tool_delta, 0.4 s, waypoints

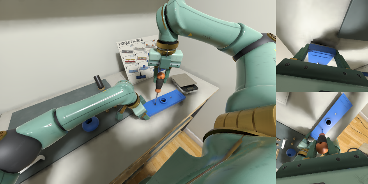R 95 240 323, 0 100 -1, 99 0 -14, 31. L 27 423 284, 38 90 20, -47 0 88, 79. Base. Head -37 44. Camera 449, 0 70 72, 100 0 0

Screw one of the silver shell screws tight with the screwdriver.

R500503502500500605491 L500500501500500500490 B500500500
